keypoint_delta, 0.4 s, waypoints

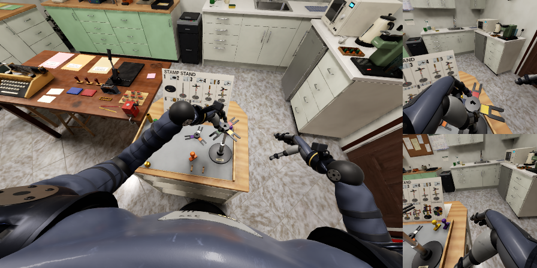R 311 506 265, -60 75 29, 44 0 90, 96, tips 15 -12 123, 21 106 124, 4 106 125, -13 107 122, -28 104 102. L 93 442 326, 56 82 -15, -26 0 -96, 19, tips 16 -23 124, 16 -69 125, 6 -45 63, -10 -43 56, -22 -42 51. Base. Head 8 57. Camera 717, 0 84 54, 100 0 0

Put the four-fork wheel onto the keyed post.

R501501499499498500500499500t500500500 L510515506503498507497498477t502480495i502519494m500500500r500501500l500500500 B500500501
